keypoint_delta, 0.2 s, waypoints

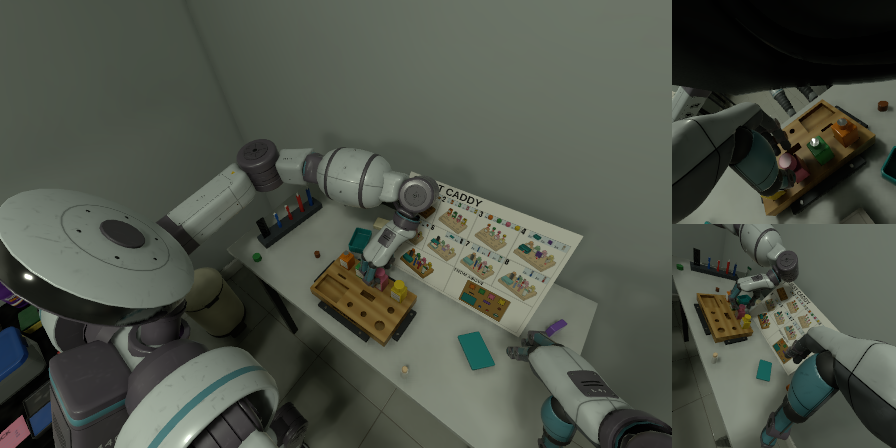R 235 570 107, -1 100 0, 10 0 99, 119, tips 21 -14 152, 30 130 154, 6 130 155. L 28 722 455, 0 100 1, 73 0 68, 35, tips 21 -30 153, 34 -85 154, 9 -86 154. Camera 1634, -10 74 66, 99 13 0

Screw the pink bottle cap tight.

R499500500501499501501499501t500500500i500500500 L499498502484500515518500480t500501500i500499500m500499500
